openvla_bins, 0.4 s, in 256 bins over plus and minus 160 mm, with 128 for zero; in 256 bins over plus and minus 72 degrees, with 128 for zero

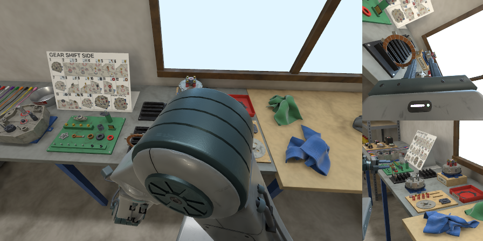R -126 78 582, 2 -66 76, 36 -70 -62, 32. Base. Head 21 46. Camera 617, 0 -69 -72

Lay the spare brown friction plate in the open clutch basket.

112 131 145 136 129 131 75 128 128 128 128 128
